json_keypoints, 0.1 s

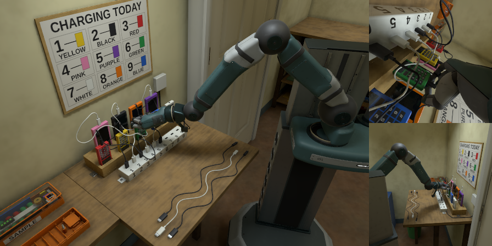R 99 -700 137, -51 -81 -28, 84 -54 0, 10, tips 17 29 107, 18 65 108, 6 43 71. Base. Camera 913 -327 749, -79 -18 -59, -22 97 0
{"arm": {"points": [160.8, -602.9, 170.2, 86.3, -692.1, 136.7, 111.7, -708.2, 136.7], "thumb": [16.8, 29.0, 106.8], "index": [17.8, 65.1, 107.9], "middle": [6.3, 43.1, 71.1]}, "base": [0.0, 0.0, 0.000]}

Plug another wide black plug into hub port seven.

{"arm": {"points": [161.0, -602.9, 170.3, 86.8, -692.3, 136.8, 111.4, -708.0, 136.8], "thumb": [17.4, 29.8, 106.7], "index": [18.0, 63.4, 108.0], "middle": [6.3, 43.3, 73.0]}, "base": [0.1, 0.0, 0.000]}
